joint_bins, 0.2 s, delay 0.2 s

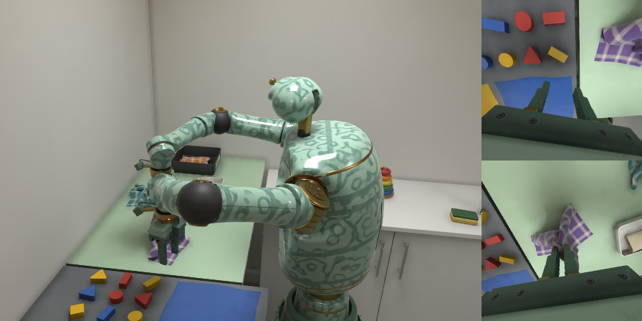R joints 111 5 -98 75 -114 103 41, 549 11 137, 2 -1 -100, -8 -100 1, 10. L joints 133 46 -127 118 -101 80 24, 460 222 116, 1 0 -100, -29 -96 0, 46. Torso joints 230. Base. Camera 128 1188 857, 13 -91 -40, -99 -15 3

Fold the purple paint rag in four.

121 121 126 109 125 119 119 12 128 128 128 128 128 128 128 107 128 128 128 128
